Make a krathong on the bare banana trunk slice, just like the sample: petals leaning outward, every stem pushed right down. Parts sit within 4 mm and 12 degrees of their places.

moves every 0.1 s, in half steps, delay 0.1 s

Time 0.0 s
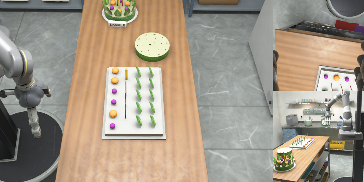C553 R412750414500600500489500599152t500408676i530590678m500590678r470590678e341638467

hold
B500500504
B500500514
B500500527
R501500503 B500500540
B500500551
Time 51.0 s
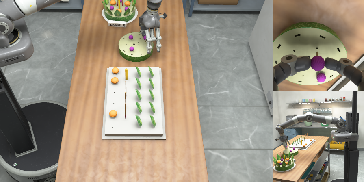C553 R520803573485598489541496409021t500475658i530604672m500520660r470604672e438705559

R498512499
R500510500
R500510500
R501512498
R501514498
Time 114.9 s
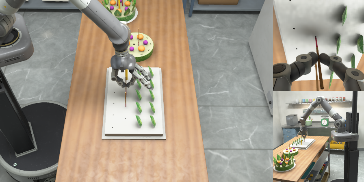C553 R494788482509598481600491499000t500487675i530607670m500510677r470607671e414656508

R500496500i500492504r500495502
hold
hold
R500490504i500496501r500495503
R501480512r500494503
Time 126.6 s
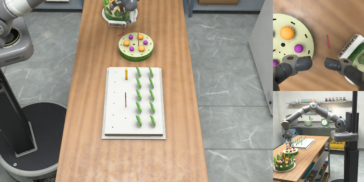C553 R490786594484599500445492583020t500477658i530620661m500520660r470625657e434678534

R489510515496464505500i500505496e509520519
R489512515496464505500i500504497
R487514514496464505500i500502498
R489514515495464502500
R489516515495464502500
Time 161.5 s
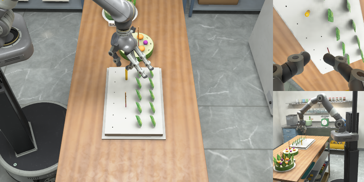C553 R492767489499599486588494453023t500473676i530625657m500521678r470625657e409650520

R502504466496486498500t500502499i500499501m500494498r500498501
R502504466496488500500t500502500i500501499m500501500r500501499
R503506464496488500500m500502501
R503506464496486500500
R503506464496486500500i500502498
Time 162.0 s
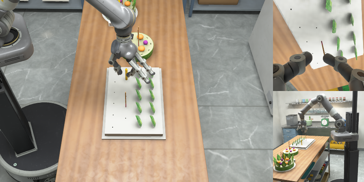C553 R493768480501598482593492465021t500476676i530623658m500521678r470625657e410651517

R502508466496486500500
R501510468498488499500
R502508470498490499500
R502508472498490499500
R502508477496492498500
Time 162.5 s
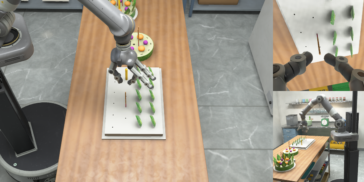C553 R494770471503598480597492477021t500477676i530623659m500521678r470625656e411653513

R501510483497494501500
R501510487497494501500
R500510489498496499500
R499508493
R500506496
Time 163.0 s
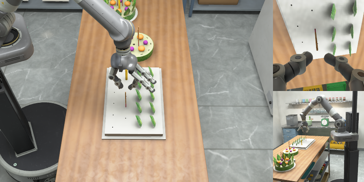C553 R494773466505597478598491482021t500477676i530623659m500521678r470625656e412654512

R501504498500498500500
hold
hold
hold
R500506500
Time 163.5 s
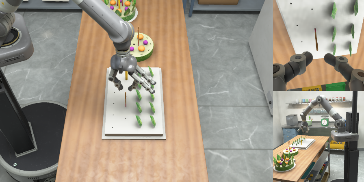C553 R494774466505597478598491483021t500477676i530623659m500521678r470625656e413654511

R500516500
R499532497503502499500
R500546496504502500500
R500556496504500500500
R503558499
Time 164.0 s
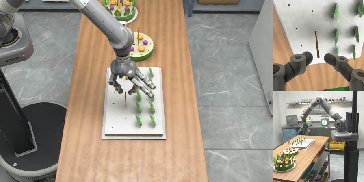C553 R494784465505598481598492482021t500477676i530623659m500521678r470625656e417658509

R499556502
R498550504
R499536502
R500522500
R500510500
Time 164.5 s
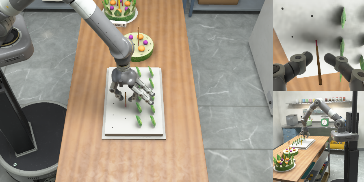C553 R494796466505598481598492482021t500477676i530623659m500521678r470625656e422663508

hold
R498502499
Rt500504500i500502498m500496500
Rt500505500m500495500
Rm500495500
Rt500505500m500495500
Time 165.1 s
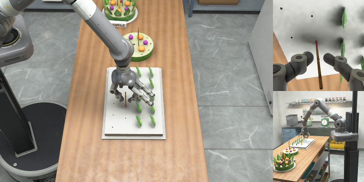C553 R494796465505598481598492482016t500479676i530622659m500519678r470625656e422663508

Rt500505500m500495500
Rt500505500m500495500
Rt500505500m500495500
Rt500505500m500495500
R500498500t500501500m500499500
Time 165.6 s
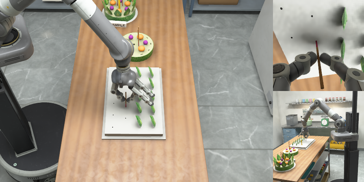C553 R494796465505598481598492482002t500486676i530622659m500512678r470625656e422663508

R500490500t500503498i500502498m500494497r500498502
R500480500t500506497i500498502m500488494r500494505
R499470502t500509496i500494505m500485493r500493506
R500464500i500492507r500493506
R500468500i500492506r500492506
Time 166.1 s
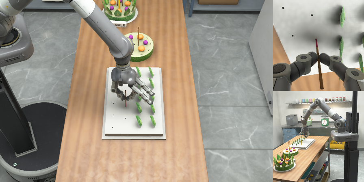C553 R494791466505598481598491482000t500487675i530618663m500510678r470620661e419660509

R500476500i500493505r500492506
R500488500i500494504r500492506
Ri500494504r500492505
hold
hold
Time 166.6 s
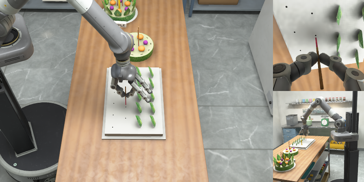C553 R494787466505598481598492482000t500487675i530607671m500510678r470607670e418659509

R500488504i500498501r500495503
R501476512r500494503e487490501
R505462528
R506452549500498500500i500497501r500496502
R510450575500496500500r500496502
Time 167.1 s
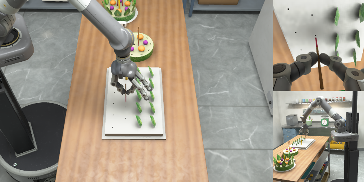C553 R495781470505598481598491482000t500487675i530604672m500510678r470600674e414655511

R513452589497496501500i500496502
R514456596497496501500i500495502
R514460601500494500500
R516462601i500496502r500498500
R516466601500496500500i500497501
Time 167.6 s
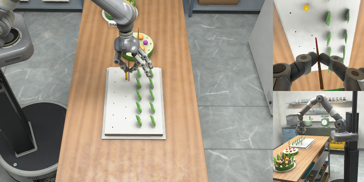C553 R498768495507598480599491487000t500487675i530597675m500510678r470596676e409651523

R515468603499494502500
R515470603
R515472603500496500500
R515476603500494500500
R515476603500494500500
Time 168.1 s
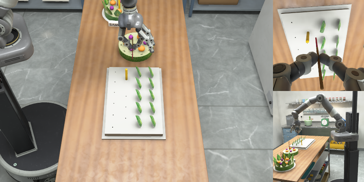C553 R502760524507598480599491491000t500487675i530594676m500510678r470594676e408650533

R516476606500496500500
R516478606500496500500
R514480605500494500500
R514482605500494500500
R515484603500496500500
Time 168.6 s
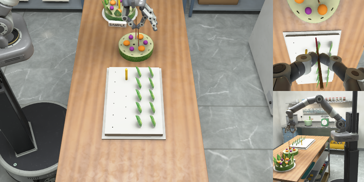C553 R506754553508598480599491496000t500487675i530594676m500510678r470595676e410655544

R516490597500496500500
R513496587500496500500
R509504563500496500500
R504514539
R503534517
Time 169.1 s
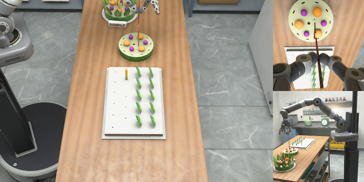C553 R509753575509598480600491500000t500487675i530594676m500510678r470595676e415662554

R502556505501500498500
R500580500
R500592500
R500592500
R500578500
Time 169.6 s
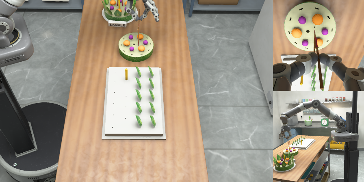C553 R510772577509597480600491500000t500487675i530595676m500510678r470595676e420668556

R498554499
R498532499
R500514500
hold
hold
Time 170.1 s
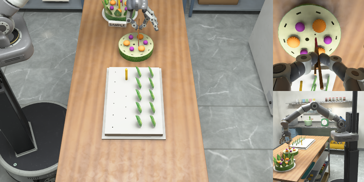C553 R510783577509597480600490500000t500487675i530595676m500510678r470595676e422671557

hold
hold
R499508497
R499516497e507504494
R499520497
R501518498500498500500
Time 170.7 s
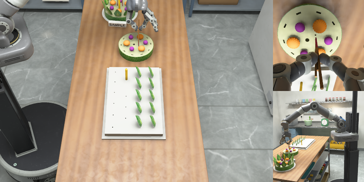C553 R510785577509597480600490500000t500487675i530595676m500510678r470595676e423672557

R500514500
R500512500
R498512499
R498514499
R500516500
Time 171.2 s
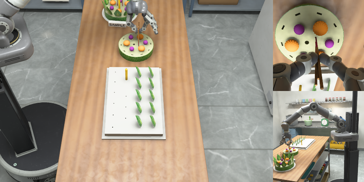C553 R510789576509597480600490500000t500487675i530595676m500510678r470595676e423673557

R500518500
R500518500
R500518500
R500512500
hold
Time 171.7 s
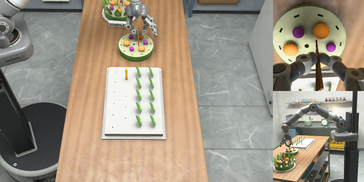C553 R510794577509597480600490501000t500487675i530595676m500510678r470595676e425676558

hold
Rt500507497m500490496
R500500500t500502499m500497499
Rt500499500m500501500
Rt500498500m500502500
Rt500496500m500503500
Rt500495500m500504500
R500498500t500491500i500514493m500509500r500514493
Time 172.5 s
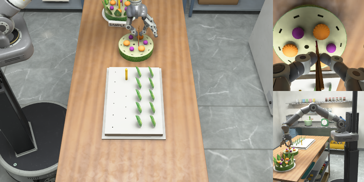C553 R510794577510597480600490501005t500484675i530595676m500513678r470595676e425676558

Rt500493500i500517491r500520489
Ri500517490
Ri500516489r500515490
Ri500513490r500512491
Ri500510492r500509493
